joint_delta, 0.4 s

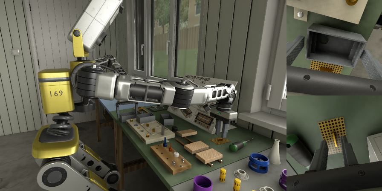R joints 80 21 -78 36 78 -87 17, 612 -261 38, -1 0 -100, 4 100 0, 26. L joints 106 51 -125 136 -100 68 -3, 293 182 35, 0 0 -100, -100 -5 0, 110. Torso joints 300. Base. Camera -6 -779 398, 38 89 -23, 92 -39 -1

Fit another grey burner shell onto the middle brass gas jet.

L500501499503494500504483 B500500500
